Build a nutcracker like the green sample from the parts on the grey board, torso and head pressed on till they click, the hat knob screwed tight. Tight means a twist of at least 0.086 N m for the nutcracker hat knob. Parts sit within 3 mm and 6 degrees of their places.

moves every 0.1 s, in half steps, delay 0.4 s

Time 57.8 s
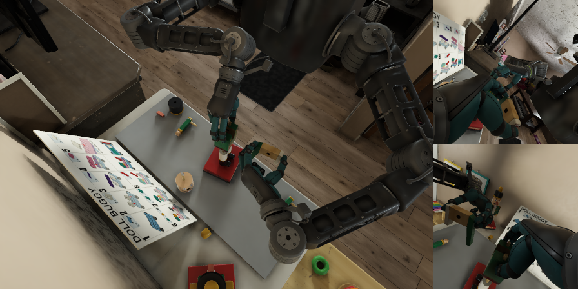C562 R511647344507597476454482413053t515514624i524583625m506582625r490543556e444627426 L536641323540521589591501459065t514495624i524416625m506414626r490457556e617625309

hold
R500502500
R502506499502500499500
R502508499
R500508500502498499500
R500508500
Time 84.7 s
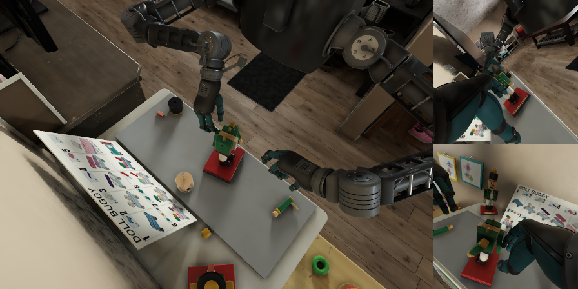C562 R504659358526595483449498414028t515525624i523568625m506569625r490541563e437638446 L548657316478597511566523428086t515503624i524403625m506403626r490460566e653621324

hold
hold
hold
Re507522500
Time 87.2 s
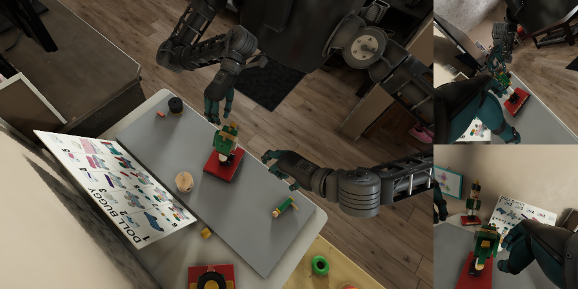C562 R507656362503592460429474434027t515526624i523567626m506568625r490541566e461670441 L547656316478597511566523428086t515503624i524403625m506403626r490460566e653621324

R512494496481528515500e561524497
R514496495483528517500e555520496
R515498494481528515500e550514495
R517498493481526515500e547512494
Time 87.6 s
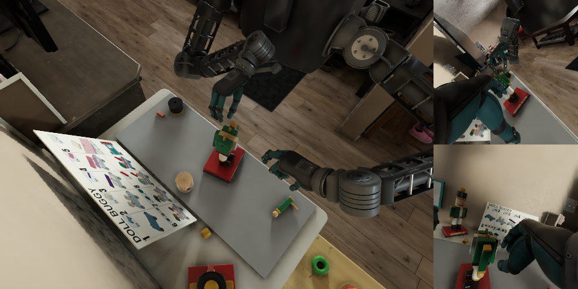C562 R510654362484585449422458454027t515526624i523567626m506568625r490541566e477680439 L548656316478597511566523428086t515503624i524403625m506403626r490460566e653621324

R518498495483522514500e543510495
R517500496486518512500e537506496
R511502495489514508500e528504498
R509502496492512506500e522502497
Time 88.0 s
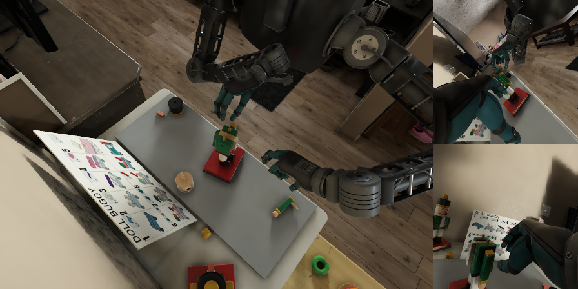C562 R512653360464575444420444477027t515526624i523567626m506568625r490541566e489684438 L548657316478597511566523428086t515503624i524403625m506403626r490460566e653621324

R506502498495508503500e515502497
R502500499
hold
hold
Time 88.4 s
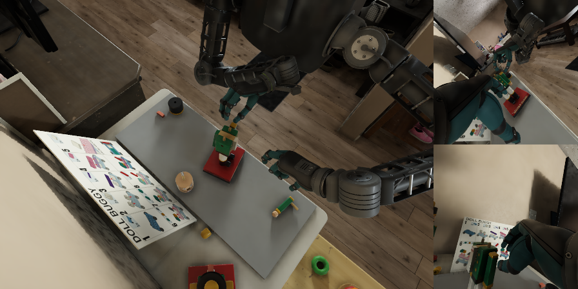C562 R515653359451566443423437493027t515526624i523567626m506568625r490541566e497685437 L548657316478597511566523428086t515503624i524403625m506403626r490460566e653621324

R500500500
hold
hold
R499500498
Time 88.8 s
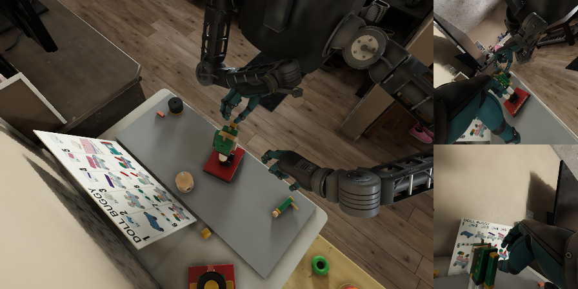C562 R515653359449564443424436495027t515526624i523567626m506568625r490541566e498686437 L547657316478597511566523428086t515503624i524403625m506403626r490460566e653622324

R498500497
R497502492
R497502492
R497500492
R498500494
R498500494
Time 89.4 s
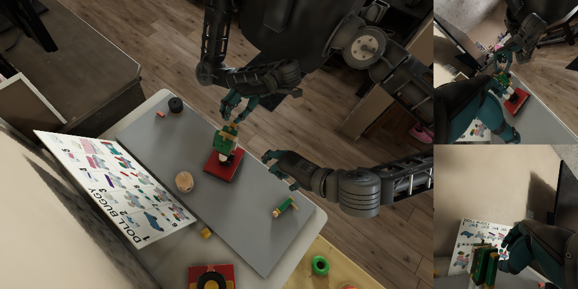C562 R515653359449565443424436495027t515526624i523567626m506568625r490541566e498686437 L548657316478597511566523428086t515503624i524403625m506403626r490460566e653621324

R497498495
R498498497
R498500497
R498500497t501500500
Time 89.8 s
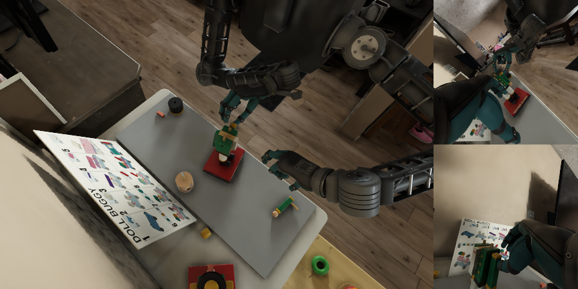C562 R515653357449565443423436495027t515526624i523567626m506568625r490541566e498685436 L548657316478597511566523428086t515503624i524403625m506403626r490460566e653621324

R500500500
hold
hold
hold
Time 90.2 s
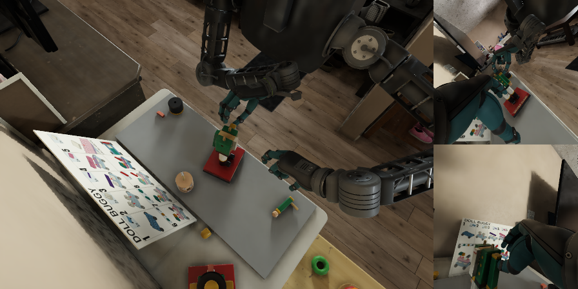C562 R514653356449565443423436495027t514525624i523567626m506568625r490541566e498685436 L548657316478597511566523428086t515503624i524403625m506403626r490460566e653621324

Rt501501500
hold
R500498500 Lt500496500i500504500m500503500
R498482501504496502500t502501500 L504506492496500498500t500488500i500512500m500511500
R497460502509492503500e490486478 L510516483489500495500t500488500i500512500m500511500
R492442499514486502500t500501500e483478465 L513530474485502496500t500489500i500512500m500511500
R485432496518482505500t499500500e481474459 L516544467482502495500t500489500i500512500m500512500
R474434491521480505500e471470459 L517558461484502494500t500490500i500512500m500512500
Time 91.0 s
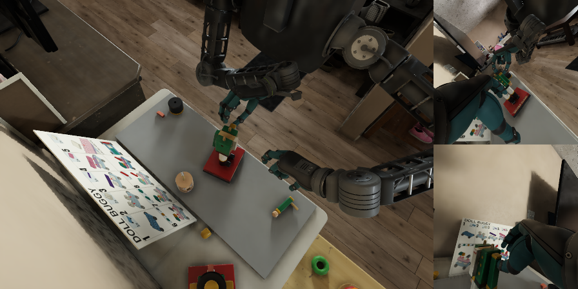C562 R514653357449565443424436495027t515526624i523567626m506568625r490541566e499685436 L548657316478597511566523428084t515502624i524404625m506403626r490460566e653621324

R464440486523476506500e459464463 L519568460488502494500t500490500i500505500m500511500
R452452480525474504500e442462472 L515570465492502496500t500498500i500505500
R445466477523472506500e428462484 L511564473495502496500t500497500
R438482475522472504500e432474504 L506554481i500502500m500502499
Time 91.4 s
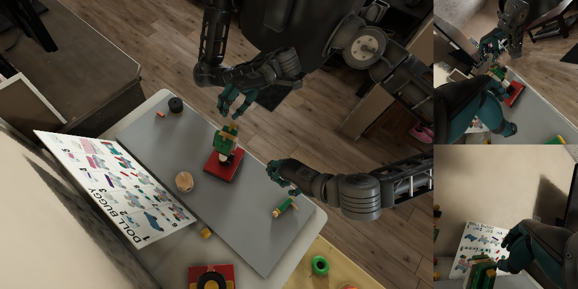C562 R512642356453569445426435482026t516526624i523567626m506568625r490541566e496681430 L550663310481598502565514426053t515488625i524421625m506418626r490460566e653621325

R433496474522472504500e445490519 L504544488496502498500t501490498i499504499m500505498r500500498
R431506475521472502500e444492532 L503534493t500498500i499500500m500499500r500501500
R432514476519470503500e444494539 L501528494496500498500i500499500m500498500
R430520480518470502500e444496546 L500516497m500497501r500500501
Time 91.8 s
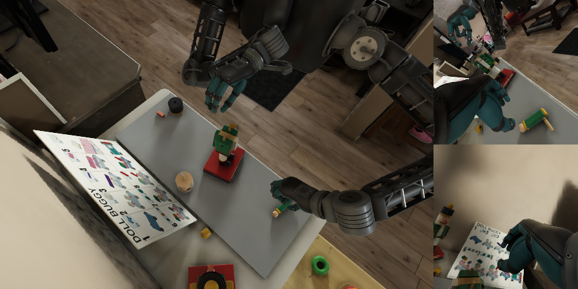C562 R503632352460577450434438457027t515526624i523567626m506568625r490541566e484674424 L554677303485599496565507424036t515480625i524429625m506429626r490460566e652624325

R432526486518470502500e443494552 L500506500
R437528493518468502500e448494555
R440530501517468500500
R446530513517468500500
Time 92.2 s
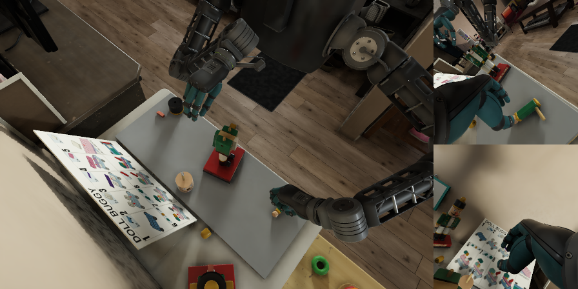C562 R489633347469584455447445435027t515526624i523567626m506568625r490541566e472671429 L555685300486599494564504423031t515476624i523430625m506430625r490460566e651627324

R457526525516468499500
R470518533513472498500
R481512535512476499500
R488506532509480499500
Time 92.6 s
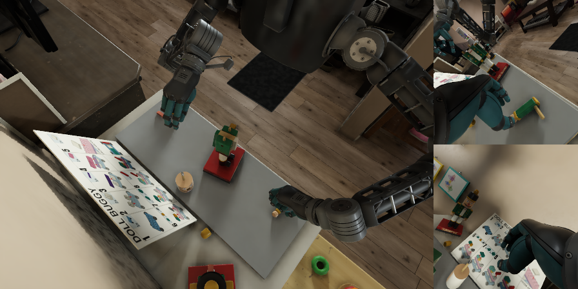C562 R476639346477589461465455418027t515526624i523567626m506568625r490541566e461670441 L555686300486599493564504423033t515477625i524429625m506429626r490460566e651627324

R493504529506484498500
R498502521504490499500
hold
hold
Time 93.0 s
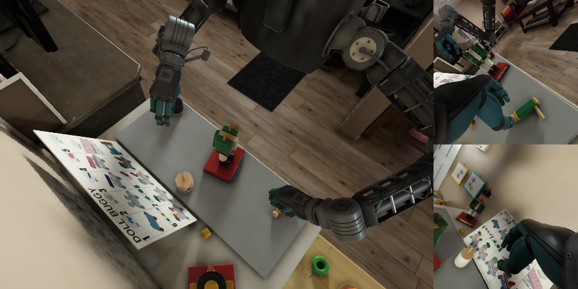C562 R469643353486593466483464408027t515526624i523567626m506568625r490541566e456670451 L555686300486599493564504423033t515477625i524429625m506429626r490460566e651627324

hold
hold
L499520498
L498538497497500500500
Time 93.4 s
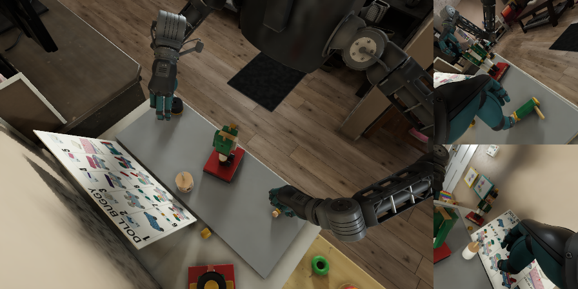C562 R468644357489594468491467406027t515526624i523567626m506568625r490541566e454670456 L555686300486599493564504423033t515477625i524429625m506429626r490460566e651627324

L496542498
L496534498
L499528498
L499522498
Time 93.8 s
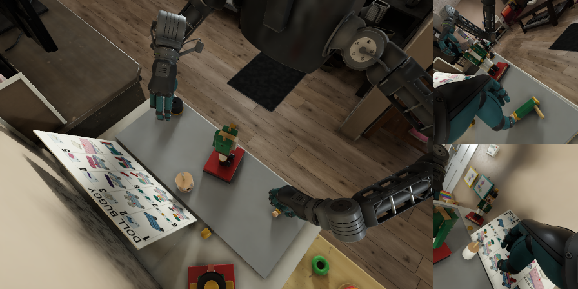C562 R468644357489594469491467406027t515526624i523567626m506568625r490541566e454670455 L555687300486599493564504423033t515477625i524429625m506429626r490460566e651628324

hold
L500504500
L500502500t500494500i500504500m500506500
hold
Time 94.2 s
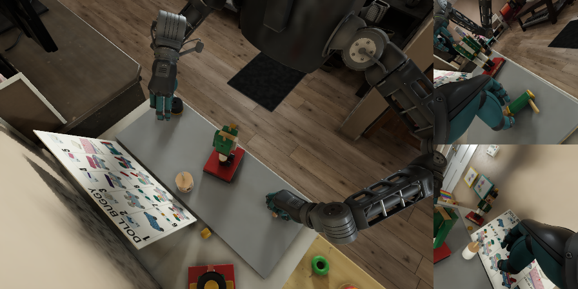C562 R468644357489594469491467406027t515526624i523567626m506568625r490541566e454670455 L554695300487599492564503423033t515477625i524429625m506429626r490460566e650631324

Lt500494500i500504500m500506500
Lt500494499i500505500m500506499
Lt500494499m500506499
Lt500494500i500505500m500505500
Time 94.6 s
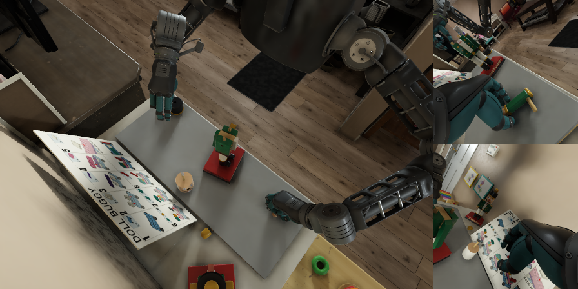C562 R468644357489594468491467406027t515526624i523567626m506568625r490541566e454670455 L554696299487599492564502423031t515477625i524430625m506430626r490460566e649632324

Lt500499500i500505500m500504500
Lt500502500i500505500m500499500
Li500506500
Li500507500
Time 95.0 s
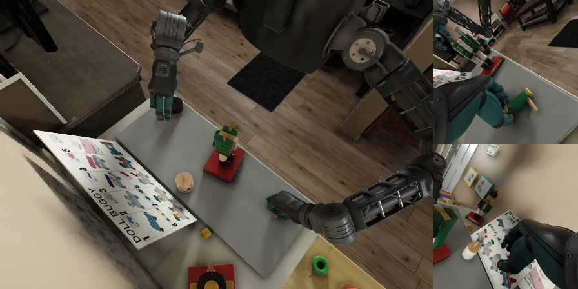C562 R468644357489594469491467406027t515526624i523567626m506568625r490541566e454670455 L554696300487599492564502423018t515470624i524436625m506438625r490460566e649632324

Li500508499
Li499510499
Lt501492499i498506498m500503499
Lt502482495i497509496m500507497r500500497
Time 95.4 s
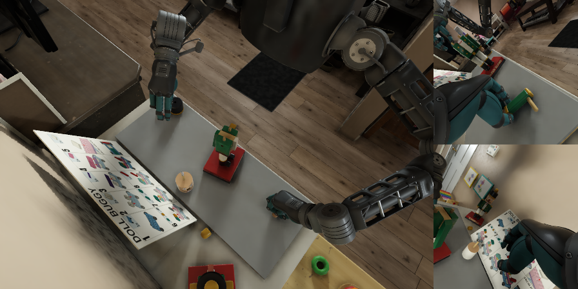C562 R468644357489594469491467406027t515526624i523567626m506568625r490541566e454670455 L554696300486599492564503423018t515471625i524439626m506439625r490460566e649632324

Lt503473490i497513493m500511495
Lt503474490i497515493r500500497
Li497517493m499511495r500500497
Lt503476491
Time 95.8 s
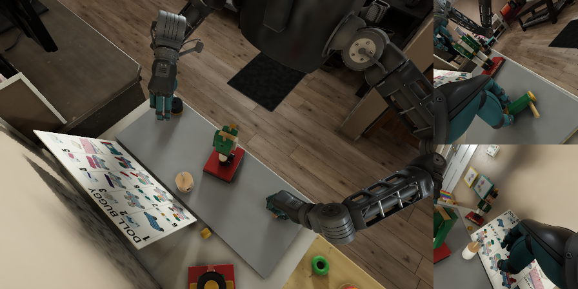C562 R468644357489594469491467406027t515526624i523567626m506568625r490541566e454670455 L553696300486599492564503423016t514472625i525443627m506439625r490460566e649632324

Lm499512495r500500497
Li495516494r500499497
hold
L502502499t504475491r500499497
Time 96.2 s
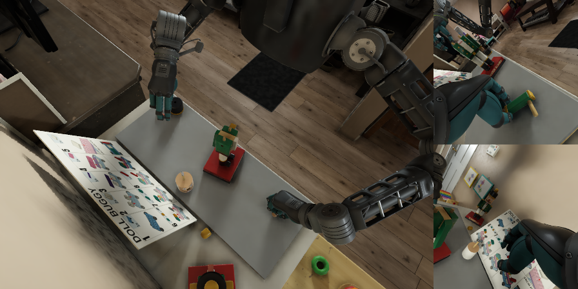C562 R468644357489594469491467406027t515526624i523567626m506568625r490541566e454670455 L554696300486599492564503423012t514468624i525442626m507440625r490460562e649632324

L495498493501496502500
L489494488502490503500
L486486483503486505500t504478493i498514495m498510496r500499499
L483482480506482505500t504482495i498512496m499508497
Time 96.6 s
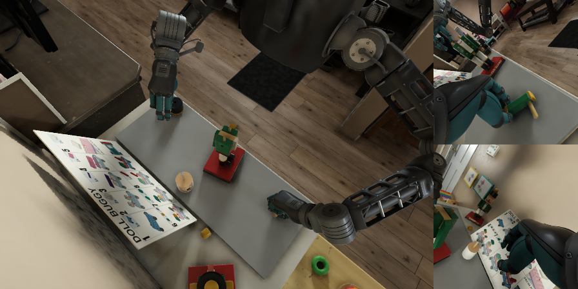C562 R468644357489594469491467406027t515526624i523567626m506568625r490541566e454670455 L554696300486599492564503423012t514469624i524443626m507440625r490459559e649632324

L476478476509476509500t504482494r500499499
L469474473510472508500
L464470474511470509500m499507497
L461470476512468511500
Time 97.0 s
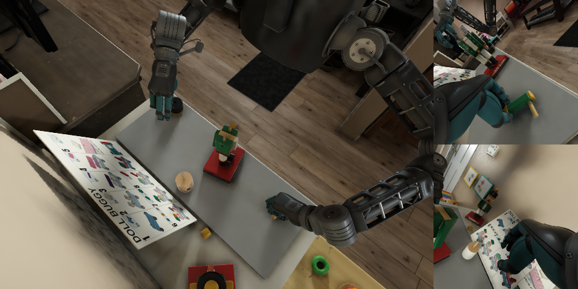C562 R468644357489594469491467406027t515526624i523567626m506568625r490541566e454670455 L552695298485599493569505427012t514469624i524443626m507441625r490458556e649633324

L460472477514466510500
L457472481514466510500
L455474485514466510500
L456474489516466509500
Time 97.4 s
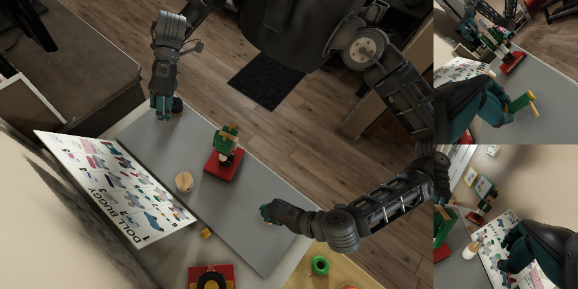C562 R468644357489594469491467406027t515526624i523567626m506568625r490541566e454670455 L546689292480598497581514443013t515470624i524443627m507441625r490457555e647634323

L458476493516468509500
L458476495516468509500
L458478500517468507500
L459480504519468506500e493492493
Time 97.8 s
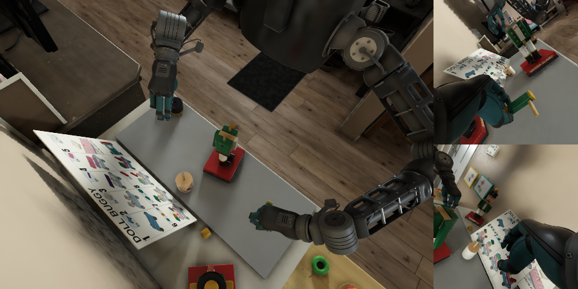C562 R468644357489594469491467406027t515526624i523567626m506568625r490541566e454670455 L536684288474597501591525467013t515470624i524443627m506441625r490457555e645636323

L461480507519466506500e495490493
L462480509518466505500
L464482515518468505500
L464482518519468506500
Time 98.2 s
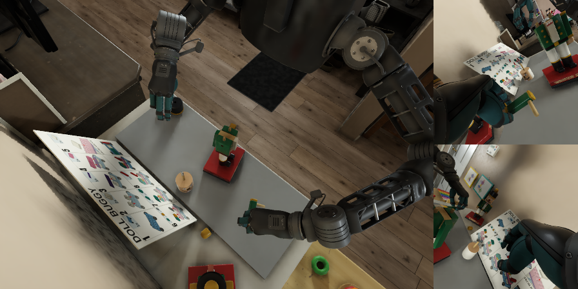C562 R468644357489594469491467406027t515526624i523567626m506568625r490541566e454670455 L527678288468594506594533493013t515470624i524443627m506441625r490457555e644637322

L469484522521468505500t503480493
L471486525522468504500
L475486527522470504500
L478488532522470504500t503478492i497513495m499509496
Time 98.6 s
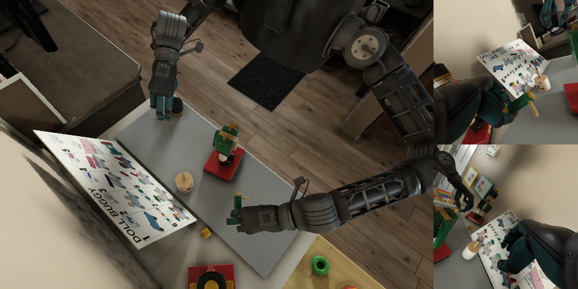C562 R468644357489594469491467406027t515526624i523567626m506568625r490541566e454670455 L519674290462592510591535520013t515470624i524443627m506441625r490457555e642635320

L484490536522468504500t503475491i497515494m499510495
L487490538524468503500t503474490
L491490540524470503500
L495492545524470503500
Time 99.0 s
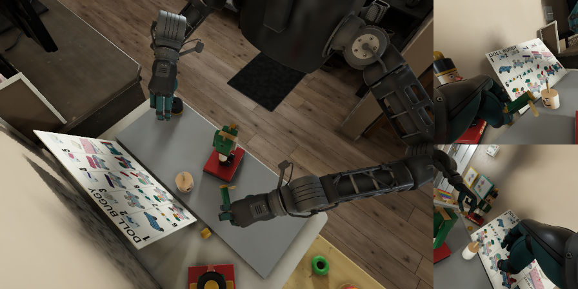C562 R468644357489594469491467406027t515526624i523567626m506568625r490541566e454670455 L512671295457589515583533546013t515469624i524443627m506441625r490457555e641636320

L500492549526472502500
L504494551526472502500t504477492i496513495
L510496546522476500500t504474490i496515494m500511495
L511496541517480500500
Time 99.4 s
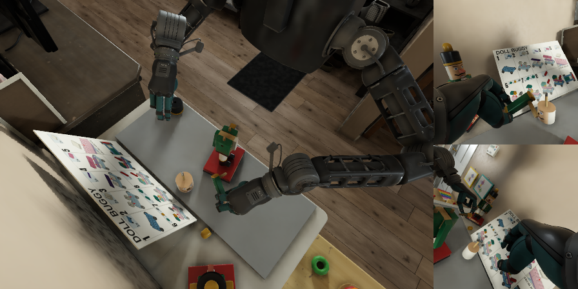C562 R468644357489594469491467406027t515526624i523567626m506568625r490541566e454670455 L509669303451585519569525568012t514469624i525443626m505441625r490457555e640639321

L510498532514486500500t503481494i498511496m500507497
L508498526512488499500
L508498521510490500500
L505500518507494500500
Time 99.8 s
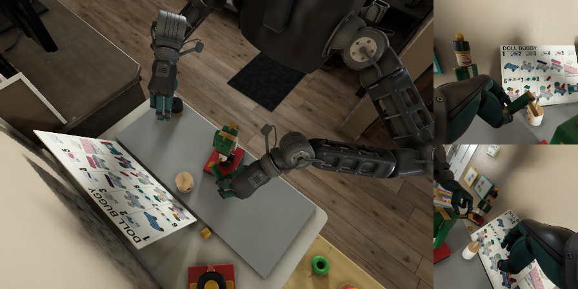C562 R468644357489594469491467406027t515526624i523567626m506568625r490541566e454670455 L510667314446581523554512584012t514469624i524443626m506441625r490457555e640643322

L504502509504498499500
L502500503
hold
hold
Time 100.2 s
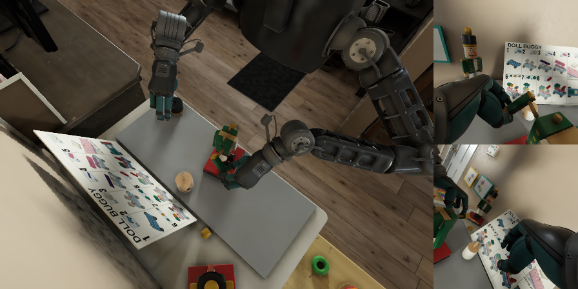C562 R468644357489594469491467406027t515526624i523567626m506568625r490541566e454670455 L511666320443579525545504589013t514470624i525443626m506441625r490457555e640645323

hold
L500500503502496499500
L502500506503492498500
L503500508506490498500
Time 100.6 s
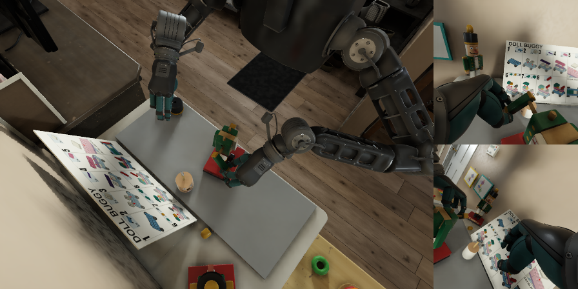C562 R468644357489594469491467406027t515526624i523567626m506568625r490541566e454670455 L512667321443578526544503590013t514470624i525443626m506441625r490457555e640645323

L504500509508488497500
L504500509508490497500
L502500510503496498500
L504500509
L506500508
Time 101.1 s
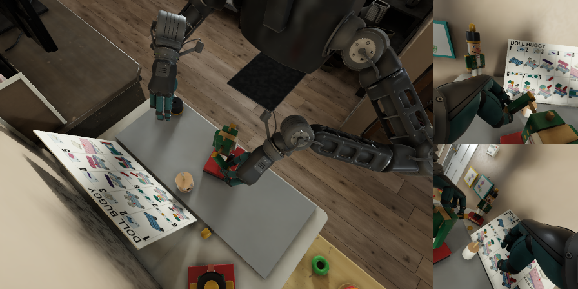C562 R468644357489594469491467406027t515526624i523567626m506568625r490541566e454670455 L512667322443578525540500592013t514470624i525443626m506441625r490457555e639646323

L506500508
L504500509
L504500509
L506500508t504481494
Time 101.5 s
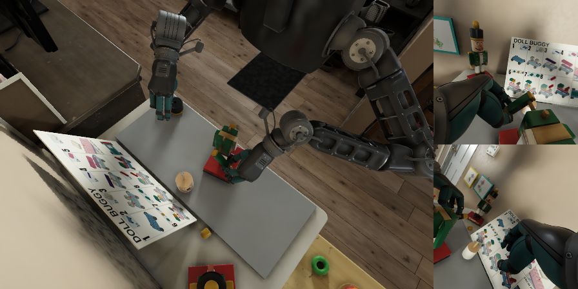C562 R468644357489594469491467406027t515526624i523567626m506568625r490541566e454670455 L513667325443578525536496593013t514470624i525443626m506441625r490457555e638647323

L506500508
L504498509
L504500509
L504500509
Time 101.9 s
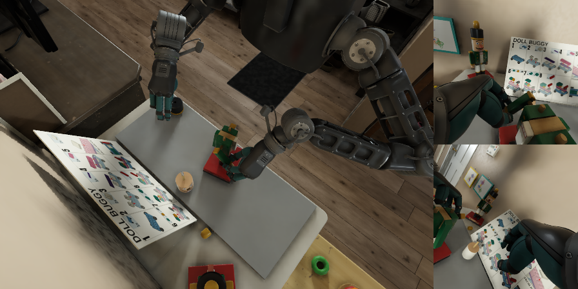C562 R468644357489594469491467406027t515526624i523567626m506568625r490541566e454670455 L514667326443578525536496593013t514470624i525443626m506441625r490457555e639647324

L503500508
L502500503
hold
hold
